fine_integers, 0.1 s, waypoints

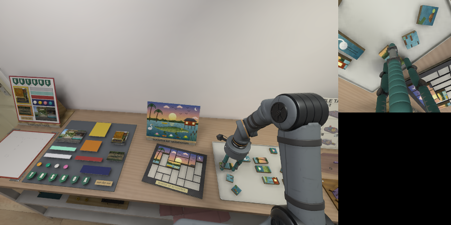R 456 -82 28, 0 0 -100, -100 -2 0, 49. Base. Camera 23 178 775, 73 8 -67, 11 -99 0
45621,-8218,2795,22392,-21972,14,4933,0,0,0

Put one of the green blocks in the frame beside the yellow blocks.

45610,-8119,4095,22368,-22007,11,4645,0,0,6
